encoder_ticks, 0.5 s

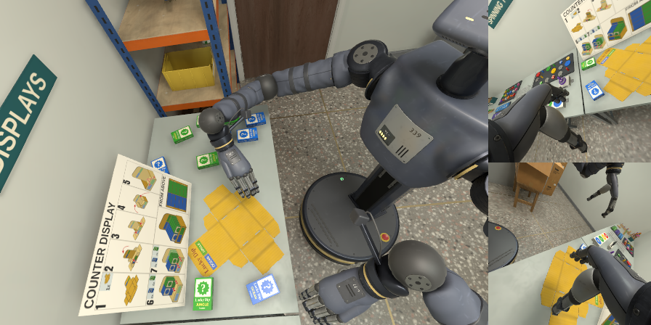R joints 61 36 -45 88 99 -92 -55, 524 -137 146, -1 7 -100, -16 98 7, 96, tips 15 -12 123, 21 106 124, 4 106 125, -13 107 122, -28 104 102. L joints 67 59 -48 130 61 -97 58, 474 231 215, 0 0 -100, -100 0 0, 96, tips 15 12 123, 20 -106 124, 4 -95 125, -12 -101 122, -28 -103 103. Torso joints 637. Base. Camera 590 194 829, -11 -49 -87, -91 39 -11
2742,2460,1536,3048,3178,1007,1427,96,15,-12,123,21,106,124,4,106,125,-13,107,122,-28,104,102,2815,2716,1503,3524,2745,941,2710,96,15,12,123,20,-106,124,4,-95,125,-12,-101,122,-28,-103,103,637,0,0,2048

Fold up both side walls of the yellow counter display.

2742,2460,1536,3048,3178,1007,1427,96,15,-12,123,21,106,124,4,106,125,-13,107,122,-28,104,102,2815,2716,1503,3524,2745,941,2710,72,15,12,123,16,-106,124,6,-43,77,-10,-40,67,-22,-39,63,637,0,0,2048
